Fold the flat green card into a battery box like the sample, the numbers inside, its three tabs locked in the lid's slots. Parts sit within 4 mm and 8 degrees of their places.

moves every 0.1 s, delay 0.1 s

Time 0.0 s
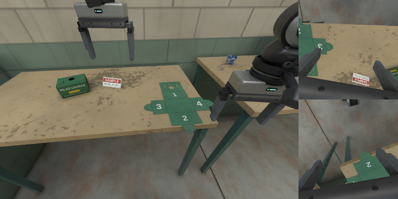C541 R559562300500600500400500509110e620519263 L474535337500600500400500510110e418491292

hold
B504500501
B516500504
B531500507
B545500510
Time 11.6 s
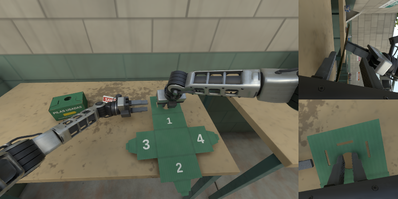C541 R519599354494588548599500512016e584532295 L502598352599500511502403476050e418581284

R498499499500500500500 L512500502
hold
hold
hold
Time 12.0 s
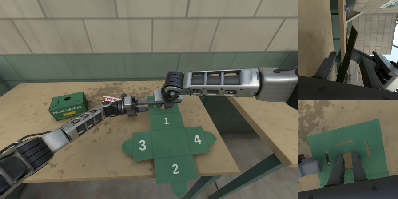C541 R518598353494587548599500511016e583532295 L507598353599500511503403476050e420582284

hold
L500500500500500500460
L500500499500500500460
L500500499500500500460
hold
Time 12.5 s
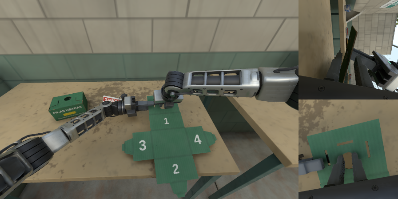C541 R518598353494587548599500512016e583532295 L507598353599500512503403476001e419582284

hold
hold
R500494497500500500492
R503489491499500501492 L500500500501500500500
R514491475494499511493e533495485 L501500501507502500500
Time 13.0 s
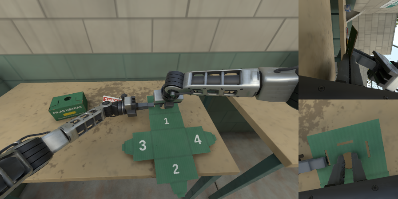C541 R518597352494587548599500511006e585531294 L507598353599500512503403476001e419582284

R526500460488499521500 L502500501514504501500
R535514449482499530500 L505499502523506501500
R535526444479499536500 L505500502529507501500
R526536446479499537500 L504501501532507501500
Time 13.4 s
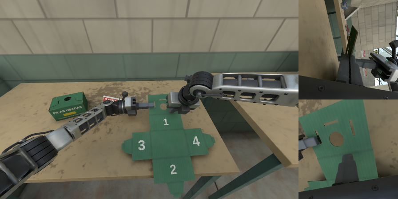C541 R527598338470589534596528510000e604534283 L507598353600499506502410457001e423582286

R515541451480499535500 L503503499533507501500
R503540463485500528500 L502505497533506500500
R495534476490500519500 L501507495533505499500
R490523488494499510500 L500507494534504498500
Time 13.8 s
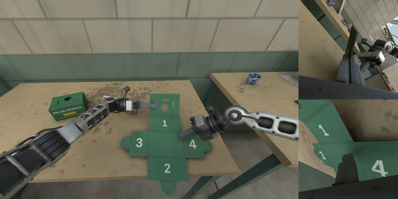C541 R534615317428568510568573496000e619553261 L509600353600500495496444417001e431581290

R490513496 L500507493535504498500
R493506498 L500498488537502497500e491506492
R496503498 L499489480540500496500e477512482
L498485472543500495500e472516474
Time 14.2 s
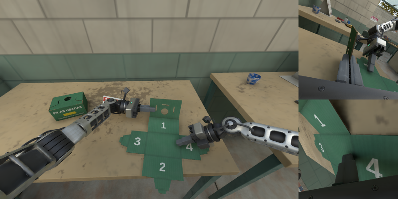C541 R532620315424564508564577494000e617556261 L509602349599501490490486402001e431582289

L498487468545500494500e476516472
L498492467547500494500
L499497466547500495500
R498502498500500500500 L499502467547500495500
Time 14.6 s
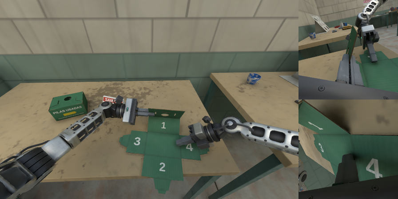C541 R532620315424564507564577494000e617556261 L507596337600501490491549414001e421588278

L499507468547500494500
L499511471544500495500
L500512474539500496500
L501512480531501496500
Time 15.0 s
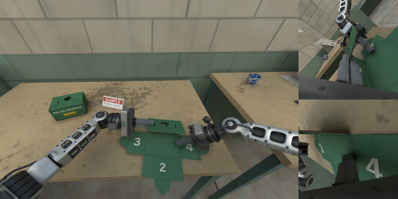C541 R531620315424564508564577494000e618556261 L506599322600501491497596471001e417595262

R499502499 L501511485524501497500e501506487
R505497499 L502507491514501498500
R513490498
R528479498501500501500 L501500502501500499500
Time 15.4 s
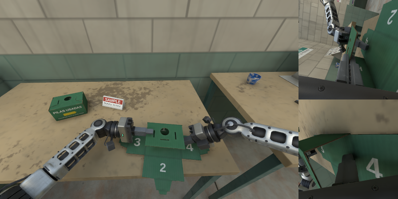C541 R533619315424564507564577494000e619555259 L506602317600500490500600501001e417597259

R541470497502499502500 L499497505502500498500
R553466495504499504500 L497494503503500496500
R560468494506499506500 L496493500504500494500
R561483492506499505500 L496493497504500494500
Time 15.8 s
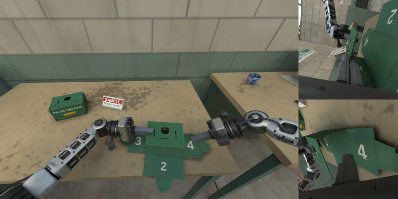C541 R548608313422562509562579497000e625549250 L505601318599497490503600503001e418597259

R554500491506499504500 L497494497504500495500
R530510494504499504500 L498496498503500496500
R504512499502499506500 L498498498502500497500
R493508501 L499499499
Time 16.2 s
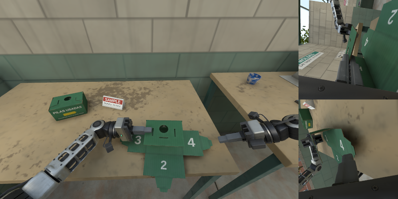C541 R569605310418555513556583504000e629546239 L504599317599490490511599509001e419598257

R496504501500500502500
hold
hold
R498501500500500500525
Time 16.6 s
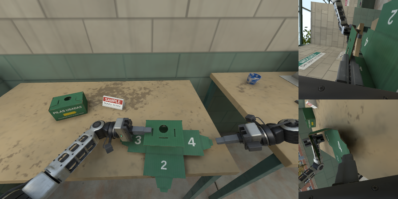C541 R568607311415551513552585505000e628548240 L504598317599489490512599509001e419598257

R495503501
R492505501501500499500e499500504
R491506502e499499505
R492505501502500500500
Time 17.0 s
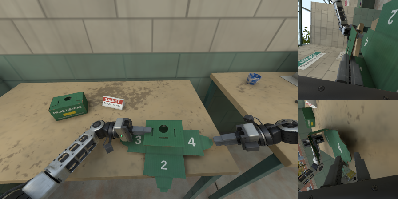C541 R565609311416552513553585505025e628548241 L504598317599489490512599509001e419598257

R494504501
hold
hold
R500500500
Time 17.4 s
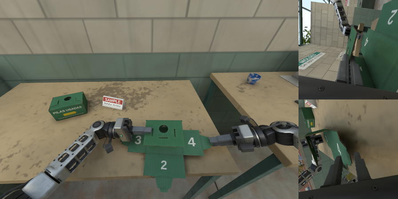C541 R563610311415551514553585507025e627549242 L504598317599489490512599509001e419598257

hold
R500500500500500500475
hold
hold
hold
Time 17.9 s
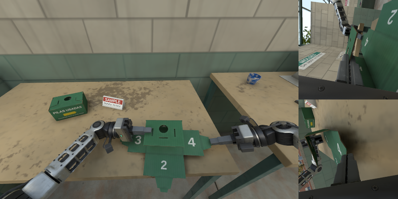C541 R563610311415551514553585507001e627549242 L504598317599489490512599509001e419598257

R500501500499500498500
R500502500498501488500 L500501500500500501500
R499504499496502477500 L501502501499500502500
R499508500494503469500 L502503502498500503500
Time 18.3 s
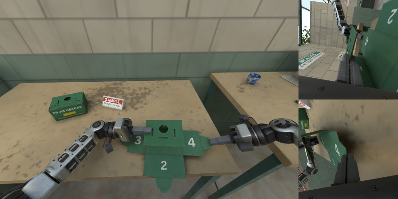C541 R563611311425565514566575503001e628546242 L504599317599491491510599508001e419598257

R499512501492503466500 L503505503497500504500
R499516502491503463500 L504506503496501504500
R500518501489502460500 L505507503495501505500
R500516501490502461500 L505507503496501504500
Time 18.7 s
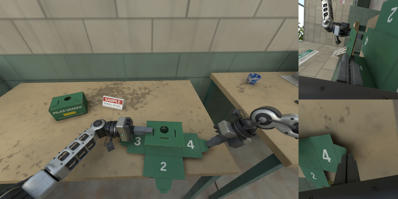C541 R563616312463593508592538494001e626543250 L505601318600496491504600504001e418597258

R499511501492501463500 L503504502497501502500
R499506501495500474500 L502502501499500501500
R500502501498500489500 L501501500500500500500
hold
